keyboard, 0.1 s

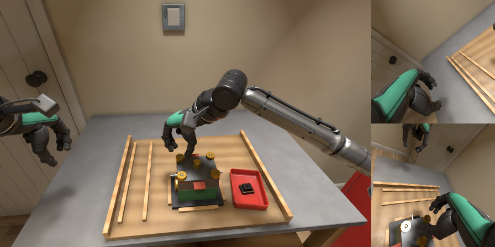R -12 330 357, -1 100 0, -80 0 60, 31, tips 15 23 124, 24 69 125, 6 70 125, -10 40 66, -21 39 59. L -292 299 307, 0 100 0, 10 0 -100, 35, tips 15 -22 125, 24 -72 126, 7 -72 126, -10 -41 66, -21 -39 59. Base. Camera 485, 1 57 82, 100 -1 0

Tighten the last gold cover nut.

R> f4 x1
